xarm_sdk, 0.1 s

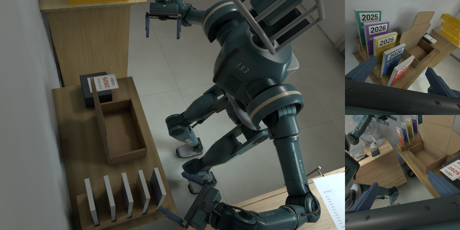R 301 -229 257, 24 86 -46, 95 -30 -7, 110. L 455 372 235, 53 -73 -44, -78 -62 9, 110. Base. Camera 667 561 1036, -30 -46 -84, -93 32 16
right.set_servo_cartesian([300.7, -229.4, 256.7, -171.4, -62.4, 64.9])
right.set_gripper_position(850)
left.set_servo_cartesian([455.2, 371.8, 235.2, 168.5, -63.1, -41.2])
left.set_gripper_position(850)
base.move(0.0, 0.0, 0.0)

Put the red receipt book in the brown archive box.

right.set_servo_cartesian([304.7, -229.5, 255.9, -171.7, -62.1, 64.9])
left.set_servo_cartesian([457.7, 370.5, 235.6, 168.5, -63.1, -40.4])
